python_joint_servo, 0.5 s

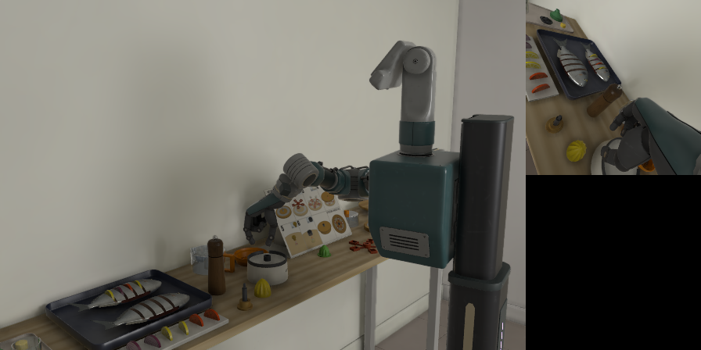R joints 70 30 -69 127 45 -94 65, 454 33 149, 2 1 -100, 94 34 2, 16, tips 15 24 124, 16 68 125, 6 43 75, -10 40 66, -21 39 60. Torso joints 586. Base. Camera -310 1103 608, 56 -80 -21, -82 -57 -2
arm.servo_j([1.214, 0.531, -1.207, 2.223, 0.787, -1.642, 1.133])
arm.gripper.move(0.016)
arm.move_thumb(0.015, 0.024, 0.124)
arm.move_index(0.016, 0.068, 0.125)
arm.move_middle(0.006, 0.043, 0.075)
arm.move_ring(-0.010, 0.040, 0.066)
arm.move_little(-0.021, 0.039, 0.060)
torso.move(0.586)
base.move(0.000, 0.000, 0.000)

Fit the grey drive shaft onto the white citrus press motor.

arm.servo_j([1.137, 0.314, -1.344, 2.097, 0.614, -1.545, 1.109])
arm.gripper.move(0.011)
arm.move_thumb(0.015, 0.027, 0.124)
arm.move_index(0.015, 0.065, 0.126)
arm.move_middle(0.006, 0.044, 0.074)
base.move(0.000, 0.000, -0.001)
